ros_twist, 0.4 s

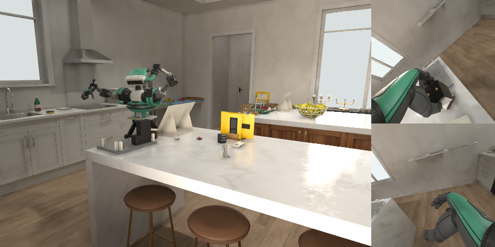R 457 -275 293, 33 69 -64, 90 -43 0, 64, tips 15 7 125, 23 86 126, 6 86 125, -10 40 66, -21 39 59. L 480 452 391, 0 1 -100, -98 18 0, 43, tips 15 -17 124, 23 -75 125, 6 -75 125, -10 -43 55, -22 -42 51. Base. Camera 2264 1720 519, -87 -45 -19, -46 89 0

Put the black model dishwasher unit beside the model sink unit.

right_twist: {linear: {x: 0.001, y: 0.000, z: 0.000}, angular: {x: 0.00, y: 0.00, z: 0.00}}
right_gripper: {position: 0.064}
right_thumb: {thumb_x: 0.000, thumb_y: 0.000, thumb_z: 0.000}
right_index: {index_x: 0.000, index_y: 0.000, index_z: 0.000}
right_middle: {middle_x: 0.000, middle_y: 0.000, middle_z: 0.000}
right_ring: {ring_x: 0.000, ring_y: 0.000, ring_z: 0.000}
right_little: {little_x: 0.000, little_y: 0.000, little_z: 0.000}
left_twist: {linear: {x: 0.001, y: 0.000, z: 0.000}, angular: {x: 0.00, y: 0.00, z: 0.00}}
left_gripper: {position: 0.028}
left_thumb: {thumb_x: 0.000, thumb_y: 0.000, thumb_z: 0.000}
left_index: {index_x: 0.000, index_y: 0.000, index_z: 0.000}
left_middle: {middle_x: 0.000, middle_y: 0.000, middle_z: 0.000}
left_ring: {ring_x: 0.000, ring_y: 0.000, ring_z: 0.000}
left_little: {little_x: 0.000, little_y: 0.000, little_z: 0.000}
cmd_vel: {linear: {x: 0.167, y: -0.003}, angular: {z: 0.064}}
